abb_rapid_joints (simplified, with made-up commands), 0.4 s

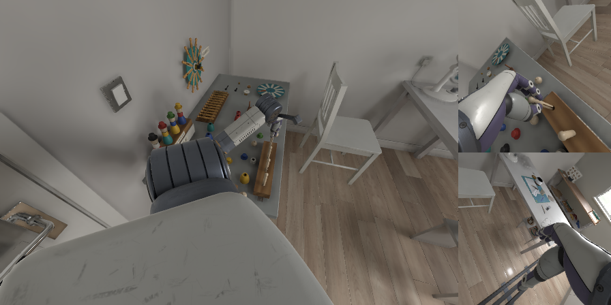R joints 110 4 -83 69 -108 90 -116, 621 66 1240, 0 0 -100, 100 0 0, 96, tips 15 -12 123, 21 106 124, 4 106 125, -13 107 122, -28 104 102. L joints 0 39 25 105 23 -84 27, 462 563 902, 0 0 -100, -77 -64 0, 3, tips 15 -37 124, 24 -54 125, 6 -55 125, -10 -43 56, -22 -42 50. Torso joints 725. Base. Head 71 48. Camera 76 74 1434, 22 63 -75, 94 -33 0
T_ROB_R: MoveAbsJ [110.5,3.9,-82.6,69.3,-107.6,89.8,-115.7], v10, fine, tool0;
T_ROB_R: g_MoveTo 96.0;
T_ROB_R: Set_thumb [14.9,-12.0,123.1];
T_ROB_R: Set_index [21.1,105.6,124.2];
T_ROB_R: Set_middle [3.9,106.3,125.3];
T_ROB_R: Set_ring [-12.6,106.7,121.6];
T_ROB_R: Set_little [-28.1,104.4,102.2];
T_ROB_L: MoveAbsJ [-0.4,39.1,24.9,105.1,22.7,-84.2,26.7], v10, fine, tool0;
T_ROB_L: g_MoveTo 2.9;
T_ROB_L: Set_thumb [14.9,-36.9,124.0];
T_ROB_L: Set_index [24.2,-54.4,125.1];
T_ROB_L: Set_middle [5.9,-55.2,125.0];
T_ROB_L: Set_ring [-10.2,-42.7,55.8];
T_ROB_L: Set_little [-21.9,-41.6,50.5];
Set_torso [725.0];
Set_base [0.0,0.0,0.0];
Set_head [70.6,48.3];

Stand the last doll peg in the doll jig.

T_ROB_L: MoveAbsJ [-1.0,38.4,24.6,104.3,22.1,-82.7,26.6], v30, fine, tool0;
T_ROB_L: g_MoveTo 0.0;
T_ROB_L: Set_thumb [15.8,-48.1,120.3];
T_ROB_L: Set_index [22.7,-49.3,123.2];
T_ROB_L: Set_middle [5.7,-49.4,122.1];
T_ROB_L: Set_ring [-10.3,-42.9,55.4];
T_ROB_L: Set_little [-21.4,-41.1,51.4];
Set_base [0.1,-0.1,0.0];
